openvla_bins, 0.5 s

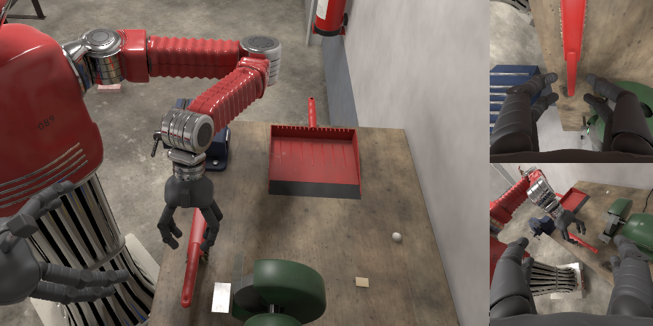R -216 102 552, 48 -8 87, 59 76 -26, 126, tips 18 -74 147, 18 74 147, -18 74 147, -18 -74 147. L -110 153 833, -4 89 45, 100 6 -4, 42, tips 18 29 147, 18 -29 147, -18 -29 147, -18 29 147. Camera 858, 1 -66 -75

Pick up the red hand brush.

128 128 128 128 128 128 255 128 128 128 128 128 128 128 128 128 128 128 128 127 157 141 128 128 128 86 128 128 128 128 128 128 128 128 128 128 128 128
